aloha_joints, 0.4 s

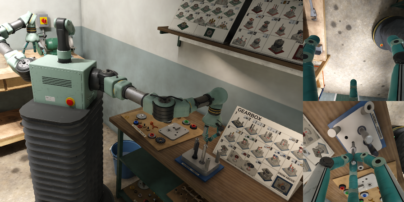R joints 93 127 -85 76 -134 119 7, -8 -760 157, -1 1 -100, 15 99 0, 4, tips 0 -10 146, 9 5 146, -9 5 146. L joints 121 63 -101 86 -130 138 -119, 460 449 321, 0 0 -100, 0 -100 0, 142, tips 0 82 147, 71 -41 147, -71 -41 147. Torso joints 349. Base. Camera -1061 -569 842, 89 10 -44, 15 -98 9
[2.112, 1.105, -1.758, 1.508, -2.260, 2.408, -2.070, 1.00, 0.000, 0.082, 0.147, 0.071, -0.041, 0.147, -0.071, -0.041, 0.147, 1.621, 2.220, -1.492, 1.325, -2.337, 2.080, 0.119, 0.03, 0.000, -0.010, 0.146, 0.009, 0.005, 0.146, -0.009, 0.005, 0.146, 0.349, 0.000, 0.000, 0.000]

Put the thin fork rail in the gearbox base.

[2.112, 1.105, -1.758, 1.508, -2.260, 2.408, -2.070, 1.00, 0.000, 0.082, 0.147, 0.071, -0.041, 0.147, -0.071, -0.041, 0.147, 1.683, 2.224, -1.567, 1.329, -2.338, 2.028, 0.149, 0.00, 0.000, 0.002, 0.140, -0.005, -0.005, 0.136, 0.006, -0.003, 0.137, 0.349, 0.000, 0.000, 0.000]
